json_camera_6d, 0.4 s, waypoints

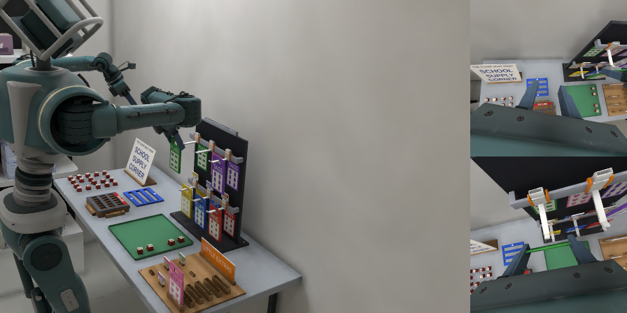R -219 -50 1700, 33 74 58, 58 33 -75, 74. L -401 -204 1831, 48 74 47, 34 34 -88, 40. Base. Camera 866, 7 -94 -34
{"right": {"position": [-0.219, -0.050, 1.700], "rotation": [0.746, -0.584, 0.320, 0.577, 0.327, -0.748], "gripper": 0.074}, "left": {"position": [-0.401, -0.204, 1.831], "rotation": [0.807, -0.584, 0.086, 0.337, 0.336, -0.879], "gripper": 0.040}, "base": [0.000, 0.000, 0.000]}

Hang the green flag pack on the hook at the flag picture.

{"right": {"position": [-0.216, -0.049, 1.702], "rotation": [0.744, -0.587, 0.321, 0.578, 0.324, -0.749], "gripper": 0.070}, "left": {"position": [-0.401, -0.204, 1.831], "rotation": [0.807, -0.584, 0.086, 0.337, 0.336, -0.879], "gripper": 0.040}, "base": [0.000, 0.000, 0.000]}
